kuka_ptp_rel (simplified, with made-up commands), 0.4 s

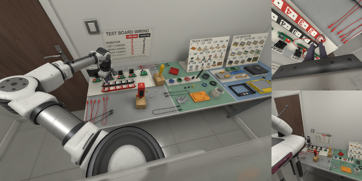R joints -57 104 100 100 -94 -78 -99, 771 97 141, 9 12 -99, -83 55 -1, 16. Torso joints 670. Base. Head -11 52. Camera 244 -15 654, 60 -12 -79, -20 -98 0

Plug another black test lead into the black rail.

PTP_REL {A1 -13.43, A2 -4.98, A3 -4.18, A4 5.30, A5 -12.49, A6 0.40, A7 -6.96}
